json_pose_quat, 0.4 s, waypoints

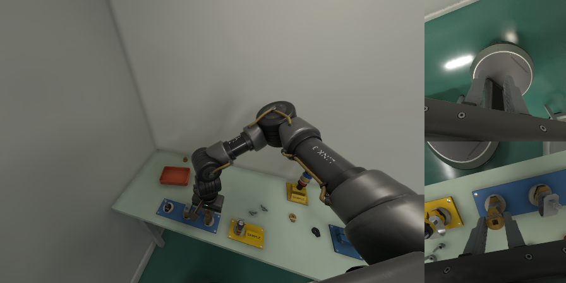R 418 -62 97, -1 1 -100, 48 88 0, 27. L 190 260 19, 0 0 -100, 50 -87 0, 30. Base. Camera 132 -17 748, 73 -15 -67, -21 -98 0
{"right": {"position": [0.418, -0.062, 0.097], "rotation": [0.004, -0.246, -0.969, -0.002], "gripper": 0.027}, "left": {"position": [0.190, 0.260, 0.019], "rotation": [0.000, -0.966, -0.259, 0.000], "gripper": 0.030}, "base": [0.000, 0.000, 0.000]}

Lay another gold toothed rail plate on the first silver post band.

{"right": {"position": [0.418, -0.062, 0.080], "rotation": [0.004, -0.247, -0.969, -0.002], "gripper": 0.000}, "base": [0.000, 0.000, -0.001]}
